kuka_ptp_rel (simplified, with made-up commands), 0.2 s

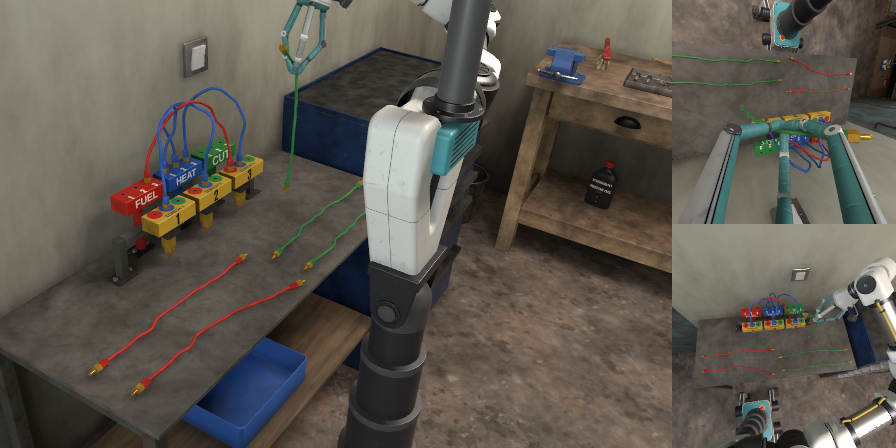R joints 104 77 -77 103 120 -102 -24, 473 -387 420, 0 39 -92, 51 79 33, 0, tips 0 -4 200, 3 4 199, -6 4 201. Torso joints 438. Base. Camera -289 876 929, 38 -76 -53, -87 -49 8

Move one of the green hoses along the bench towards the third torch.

PTP_REL {A1 1.21, A2 0.23, A3 -1.86, A4 -5.58, A5 -1.31, A6 -1.94, A7 -6.04}
GRIP(11.4)
SET_torso({t1 0.9})
